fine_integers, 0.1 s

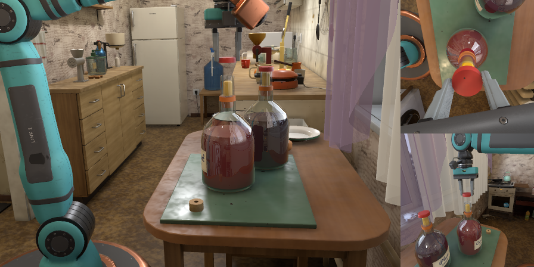R 497 177 369, 0 0 -100, 92 38 0, 44. Camera 762 -828 442, -31 91 -26, 95 32 -3
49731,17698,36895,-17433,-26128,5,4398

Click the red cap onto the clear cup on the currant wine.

49749,17706,36486,-17436,-26129,6,3425
